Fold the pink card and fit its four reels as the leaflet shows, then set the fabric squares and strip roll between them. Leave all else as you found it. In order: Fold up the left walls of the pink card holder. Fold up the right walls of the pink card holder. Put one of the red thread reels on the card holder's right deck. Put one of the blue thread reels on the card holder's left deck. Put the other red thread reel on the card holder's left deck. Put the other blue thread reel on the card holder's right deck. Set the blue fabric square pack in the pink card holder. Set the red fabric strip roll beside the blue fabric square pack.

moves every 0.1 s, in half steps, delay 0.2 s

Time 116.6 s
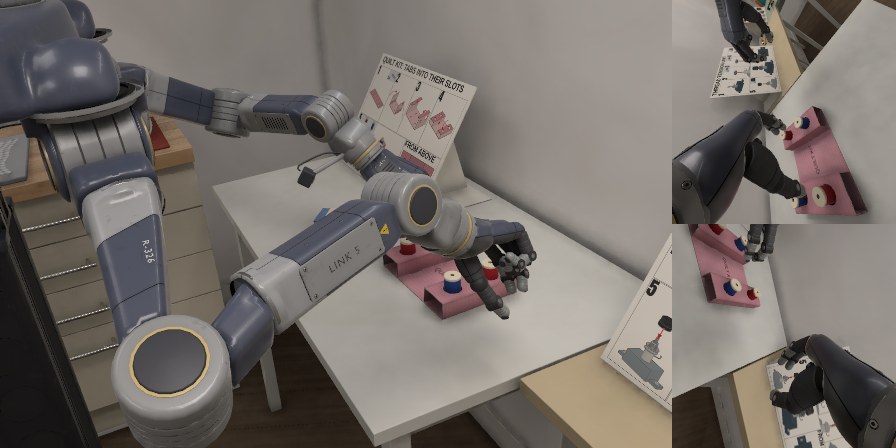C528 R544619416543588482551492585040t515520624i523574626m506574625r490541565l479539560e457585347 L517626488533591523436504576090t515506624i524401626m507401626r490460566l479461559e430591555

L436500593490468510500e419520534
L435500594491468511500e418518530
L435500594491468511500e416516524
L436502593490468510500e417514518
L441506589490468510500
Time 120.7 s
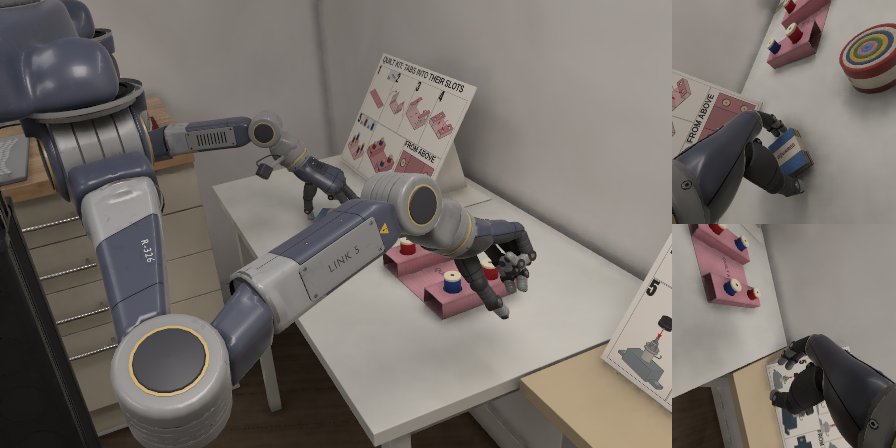C528 R544619416543588482551492585040t515520624i523574626m506574625r490541565l479539560e457585347 L482652551505599516405500530079t515500625i523406626m506406626r490460566l479461560e378606559

Lt500490500i500509500m500510500
Lt500502500i500498500m500501500
Lt500496500i500499500m500502499r500500499l500500499
Lt500490500i500502500m500504499r500500497l500500497
Lt500486499i500505500m500506499l501500497
Lm500507499r500500497
Lt500487499i500506500m500509499r500500497l501499497
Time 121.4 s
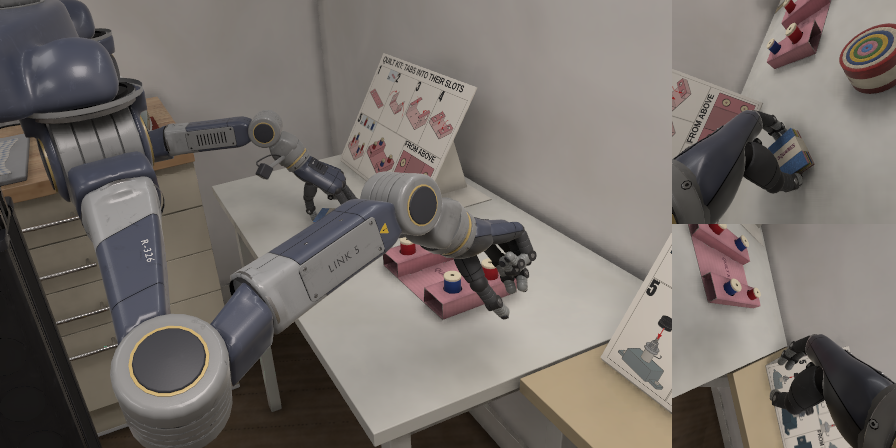C528 R544619416543588482551492585040t515520624i523574626m506574625r490541565l479539560e457585347 L482652551505599516405500530061t515491625i523415626m506416625r490460564l479461558e378606559

Lt500487499i500507500m500510499r500500497
Li499507499r500500497l500500498
Lr500500497l500500498
L500492500
L500460500t501485499i500505500r500499498l500499498
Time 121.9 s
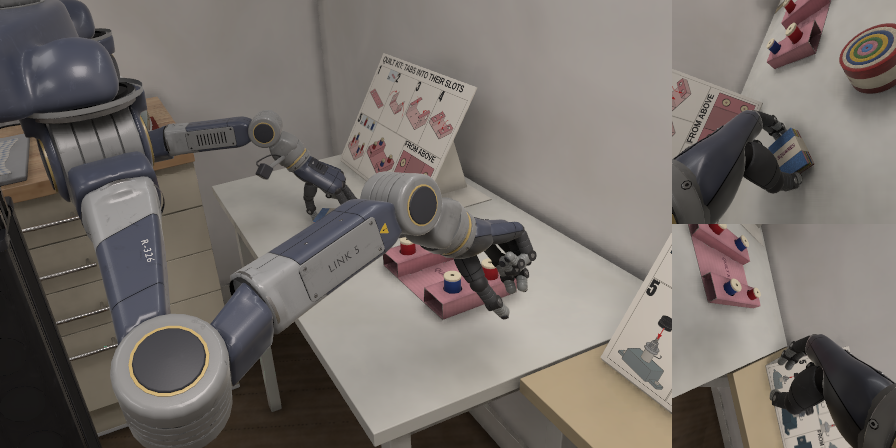C528 R544619416543588482551492585040t515520624i523574626m506574625r490541565l479539560e457585347 L482652551505599516405500530059t515491625i523416625m507417626r490460560l479460554e378606559

L497426500e510470527
L497412500e512462533
L502412496500498500500r499499499l500499499
L522424476500492500500
L544442456500486500500
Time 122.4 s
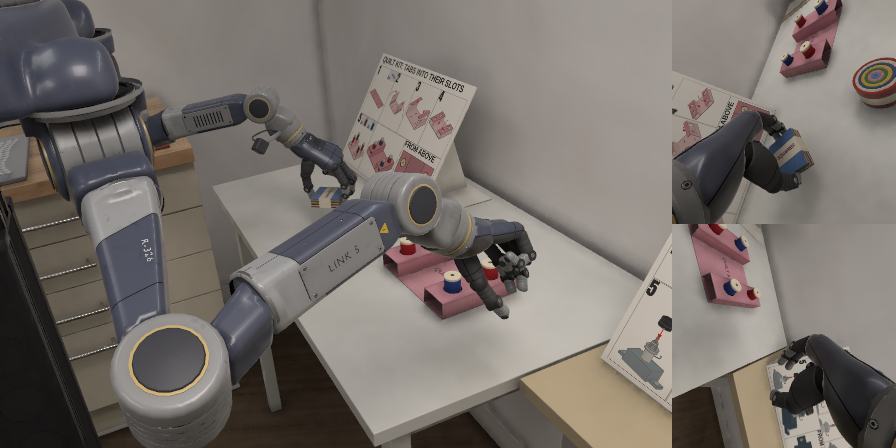C528 R544619416543588482551492585040t515520624i523574626m506574625r490541565l479539560e457585347 L482634550505598517405500530060t515491625i524416625m507417626r490459557l479459552e381599565

L565468436500478500500r500499499
L578490424500474500500e615492491
L584498418500472500500e622490478
L582498419502472499500e622488464
L582498419500472497500e620486451
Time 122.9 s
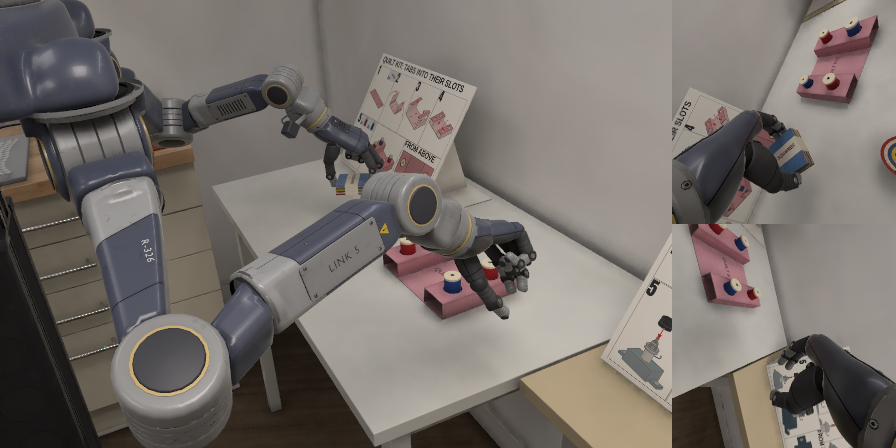C528 R544619416543588482551492585040t515520624i523574626m506574625r490541565l479539560e457585347 L500626533501599517400499510060t515491625i524416625m507417626r490458556l478458551e408596565

L581500417500472497500e614482440
L582498419500472500500e612474429
L582498419500472500500e605470417
L582498419500470497500e595466407
L582500422500472497500e586462396
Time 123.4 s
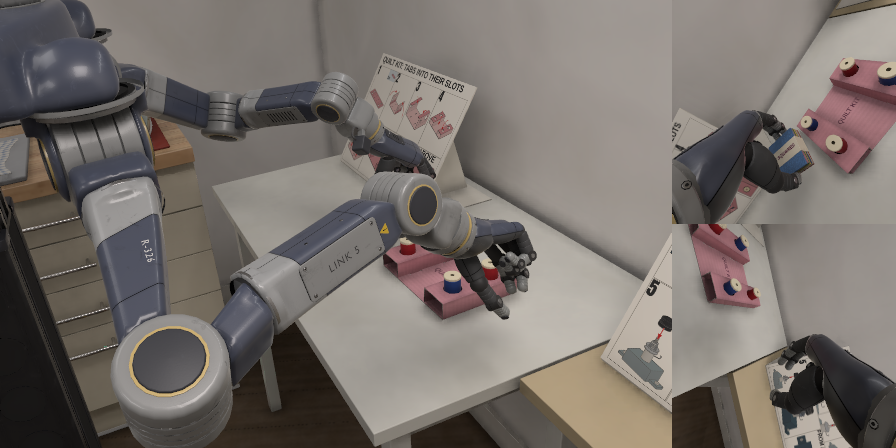C528 R544619416543588482551492585040t515520624i523574626m506574625r490541565l479539560e457585347 L523626511496598517401499483060t515491625i524416625m507417626r490458556l478458551e439590547

L578506427500472497500e574460387
L570516433500474497500
L546534454500484497500
L519554482
L503556500
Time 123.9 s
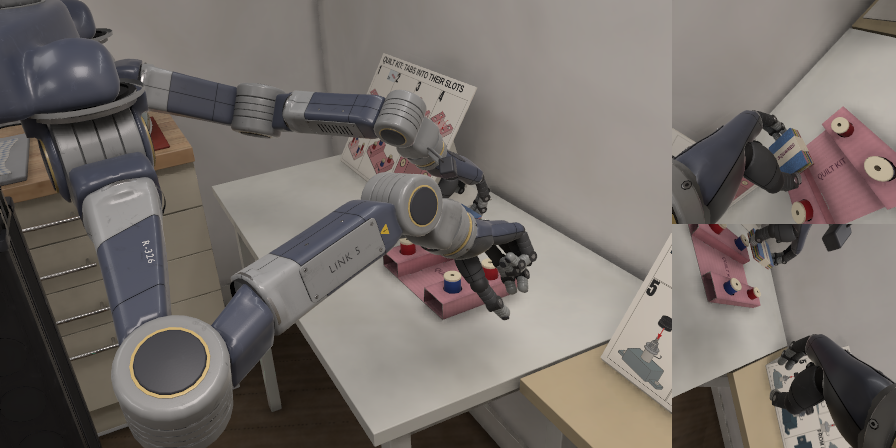C528 R544619416543588482552492585040t515520624i523574626m506574625r490541565l479539560e457585347 L543630491493598516408500460060t515491625i524416625m507417626r490458556l478458551e456581518

L496544505
L497522502
L498508501500500500500
hold
hold
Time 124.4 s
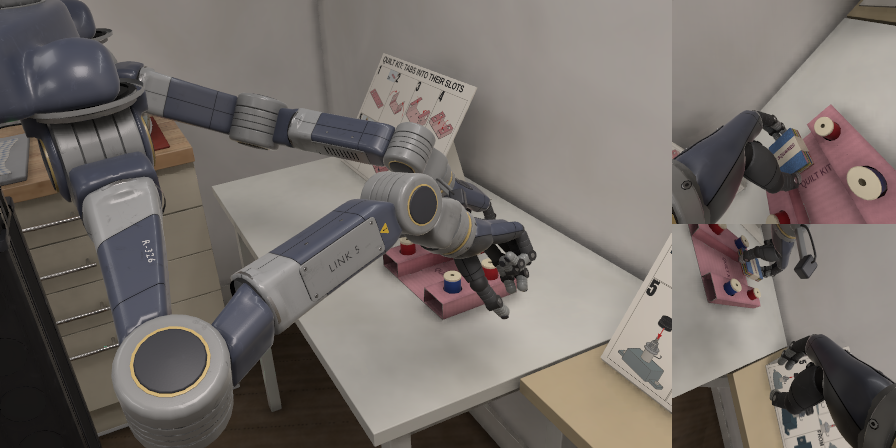C528 R544619416543588482551492585040t515520624i523574626m506574625r490541565l479539560e457585347 L543640491493598516408500460060t515491625i524416625m507417626r490458556l478458551e455584515

L497498502
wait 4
L497498502
hold
hold
L496498501
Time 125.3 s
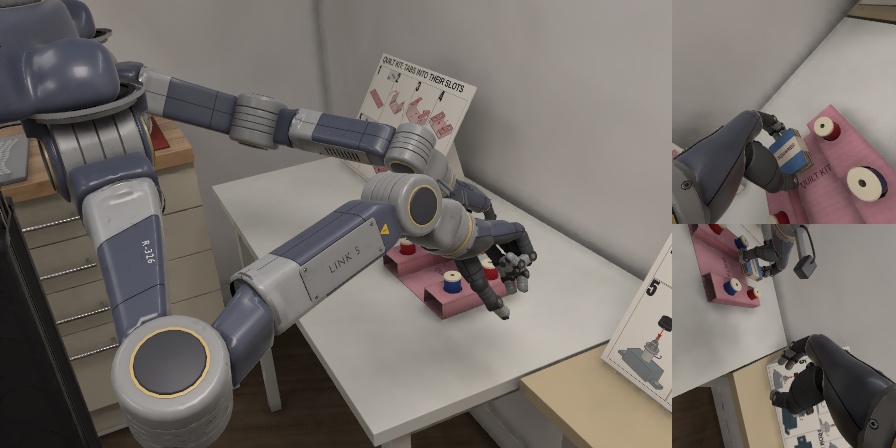C528 R544619416543588482551492585040t515520624i523574626m506574625r490541565l479539560e457585347 L543640491493598516408500460060t515491625i524416625m507417626r490458556l478458551e455584515

hold
L497506502
L497524502
L497538500
L497538500
L496534501
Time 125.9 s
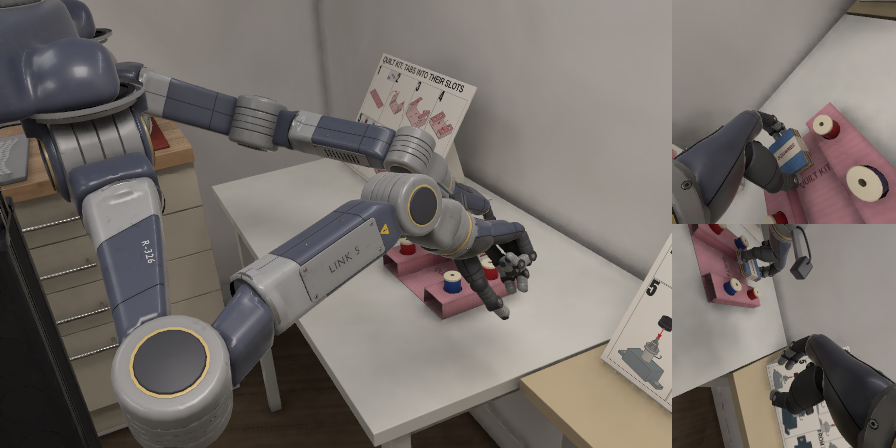C528 R544619416543588482551492585040t515520624i523574626m506574625r490541565l479539560e457585347 L543644491493598516408500460060t515491625i524416625m507417626r490458556l478458551e455586514

L497526502
L498516501
hold
L497500500
hold
